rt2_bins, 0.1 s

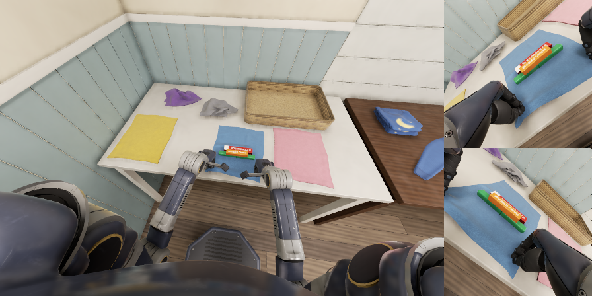R 424 -112 15, 0 2 -100, 100 9 1, 0, tips 14 45 124, 21 51 126, 4 50 125, -13 47 122, -28 50 110. L 426 106 31, -4 -3 -100, -100 9 4, 0, tips 13 -47 123, 21 -49 125, 4 -50 125, -13 -47 122, -28 -49 109. Base. Head 8 55. Camera 102 10 662, 57 8 -82, 14 -99 0

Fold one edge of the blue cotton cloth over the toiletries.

0 128 128 128 128 128 128 255 128 128 128 128 128 128 128 128 128 128 128 128 128 128 128 128 128 128 128 128 128 254 128 128 128 128 128 128 128 128 128 128 128 128 128 128 128 128 128 128 128 128
